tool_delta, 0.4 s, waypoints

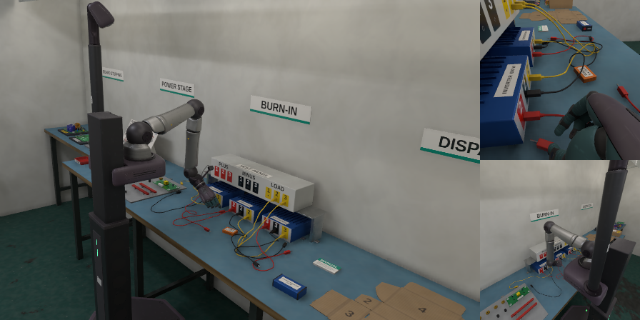R -68 842 1878, 54 82 20, 34 0 -94, 4, tips 15 33 122, 16 60 123, 6 44 73, -10 40 65, -21 39 59. Base. Camera 887, 2 29 96, 100 -5 0

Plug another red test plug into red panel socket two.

R494501534499499500507t500494502i499505502m500500501r500500501l500500501 B500500500
